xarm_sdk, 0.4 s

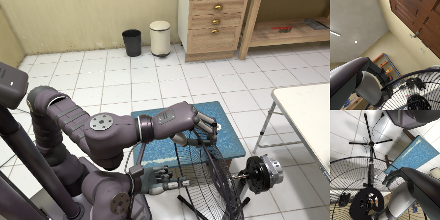R 206 -399 801, 70 -72 0, 36 35 -86, 76, tips 15 -4 140, 24 88 141, 7 88 140, -9 32 70, -22 32 62. L 246 -439 998, 58 -51 -64, -48 42 -77, 0, tips 16 -27 138, 22 -38 139, 6 -37 138, -9 -37 58, -23 -35 52. Camera -80 -558 1406, 57 45 -69, 61 -79 -2
right.set_servo_cartesian([206.0, -398.9, 801.0, -90.2, 30.2, -135.8])
right.set_gripper_position(568)
right.move_thumb(15.4, -3.7, 140.0)
right.move_index(24.1, 87.7, 140.7)
right.move_middle(6.8, 87.7, 140.4)
right.move_ring(-9.0, 32.4, 70.0)
right.move_little(-22.2, 31.9, 62.1)
left.set_servo_cartesian([246.1, -439.1, 997.7, -129.4, -0.4, -131.4])
left.set_gripper_position(0)
left.move_thumb(16.2, -27.4, 138.3)
left.move_index(22.0, -38.1, 139.1)
left.move_middle(5.8, -36.7, 137.5)
left.move_ring(-9.0, -36.8, 57.6)
left.move_little(-22.8, -35.2, 51.7)

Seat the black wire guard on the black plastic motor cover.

right.set_servo_cartesian([206.3, -398.9, 800.9, -90.1, 30.2, -135.8])
right.set_gripper_position(571)
right.move_thumb(15.4, -3.6, 140.0)
right.move_index(24.1, 87.8, 140.7)
right.move_middle(6.8, 87.3, 140.4)
right.move_ring(-8.9, 32.3, 69.8)
right.move_little(-22.3, 32.2, 61.6)
left.set_servo_cartesian([245.3, -447.5, 1001.7, -128.2, -0.4, -132.2])
left.move_thumb(18.4, -56.8, 127.3)
left.move_index(16.3, -22.9, 129.6)
left.move_middle(4.0, -23.7, 128.4)
left.move_ring(-9.0, -36.0, 57.9)
left.move_little(-22.7, -34.4, 52.3)
